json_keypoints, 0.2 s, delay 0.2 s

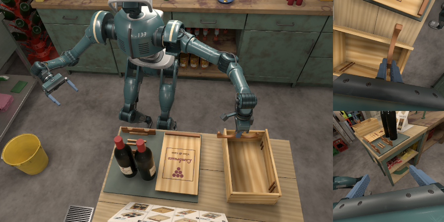R 464 -261 171, 29 82 -50, 94 -33 0, 110. L 457 628 171, 9 1 -100, -96 -26 -9, 11. Base. Camera 1136 562 1158, -57 -23 -79, -30 95 -5
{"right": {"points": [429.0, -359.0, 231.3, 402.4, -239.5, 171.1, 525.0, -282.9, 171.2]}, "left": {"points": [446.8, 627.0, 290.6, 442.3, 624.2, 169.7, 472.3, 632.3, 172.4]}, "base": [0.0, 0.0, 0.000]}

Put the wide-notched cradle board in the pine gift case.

{"right": {"points": [428.9, -359.0, 231.4, 402.3, -239.4, 171.2, 524.9, -282.8, 171.3]}, "left": {"points": [432.5, 668.7, 281.5, 421.9, 666.8, 161.6, 441.3, 671.5, 161.5]}, "base": [0.1, -0.1, 0.000]}
